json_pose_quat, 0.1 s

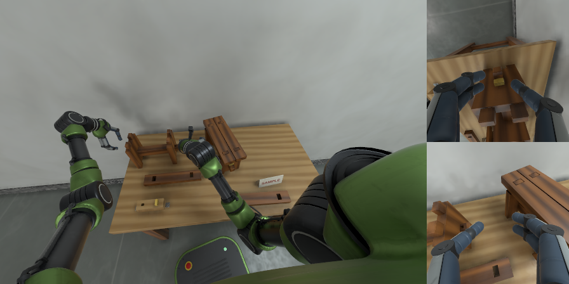R 590 -103 994, 71 -33 -63, -42 -91 2, 48, tips 0 -33 146, 12 32 147, -12 32 147. L 766 290 939, -4 -15 -99, 88 -47 4, 44, tips 0 31 146, 12 -29 147, -12 -31 147. Base. Camera 106 -25 1578, 59 -22 -78, -35 -94 0
{"right": {"position": [0.590, -0.103, 0.994], "rotation": [0.099, 0.882, -0.188, 0.421], "gripper": 0.048, "thumb": [0.000, -0.033, 0.146], "index": [0.012, 0.032, 0.147], "middle": [-0.012, 0.032, 0.147]}, "left": {"position": [0.766, 0.290, 0.939], "rotation": [0.057, 0.856, 0.510, -0.055], "gripper": 0.044, "thumb": [0.000, 0.031, 0.146], "index": [0.012, -0.029, 0.147], "middle": [-0.012, -0.031, 0.147]}, "base": [0.000, 0.000, 0.000]}

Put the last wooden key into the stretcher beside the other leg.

{"right": {"position": [0.590, -0.105, 0.994]}, "left": {"position": [0.766, 0.288, 0.939], "middle": [-0.012, -0.030, 0.147]}, "base": [0.000, 0.008, -0.001]}
